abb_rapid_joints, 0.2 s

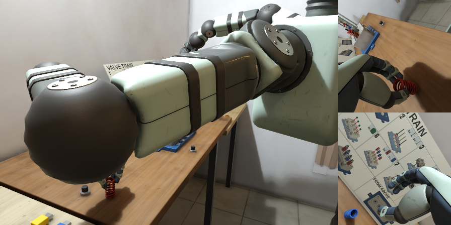R joints 120 23 46 68 31 -23 -59, 662 -151 191, 0 0 -100, 86 52 0, 34, tips 12 16 104, 20 63 105, 5 63 105, -8 34 55. L joints 138 103 41 116 71 -20 -142, 319 353 42, 1 1 -100, -30 95 1, 18, tips 13 -23 104, 20 -54 105, 5 -55 105, -8 -34 53. Torso joints 714. Base. Camera -137 584 350, 72 -64 -27, -66 -75 3
T_ROB_R: MoveAbsJ [120.2,22.7,46.1,68.2,30.8,-23.4,-59.0], vmax, fine, tool0;
T_ROB_R: g_MoveTo 34.2;
T_ROB_R: Set_thumb [12.0,16.0,104.2];
T_ROB_R: Set_index [20.0,62.8,105.2];
T_ROB_R: Set_middle [5.1,62.9,104.9];
T_ROB_R: Set_ring [-8.0,33.6,55.3];
T_ROB_L: MoveAbsJ [138.4,102.8,41.4,116.4,71.0,-20.4,-142.1], vmax, fine, tool0;
T_ROB_L: g_MoveTo 18.4;
T_ROB_L: Set_thumb [12.5,-23.4,103.8];
T_ROB_L: Set_index [20.0,-53.7,105.1];
T_ROB_L: Set_middle [5.0,-55.1,104.8];
T_ROB_L: Set_ring [-8.3,-33.6,53.3];
Set_torso [714.3];
Set_base [0.0,0.0,0.0];

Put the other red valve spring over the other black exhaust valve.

T_ROB_R: g_MoveTo 34.0;
T_ROB_R: Set_thumb [12.2,16.5,104.4];
T_ROB_R: Set_index [20.0,62.9,105.1];
T_ROB_R: Set_middle [5.0,62.9,104.9];
T_ROB_R: Set_ring [-8.0,33.6,55.4];
T_ROB_L: MoveAbsJ [138.4,102.7,41.5,116.5,71.1,-20.5,-141.9], vmax, fine, tool0;
T_ROB_L: g_MoveTo 3.4;
T_ROB_L: Set_thumb [12.6,-26.7,103.3];
T_ROB_L: Set_index [19.2,-51.0,104.5];
T_ROB_L: Set_middle [5.1,-54.2,104.5];
T_ROB_L: Set_ring [-8.3,-33.5,52.1];
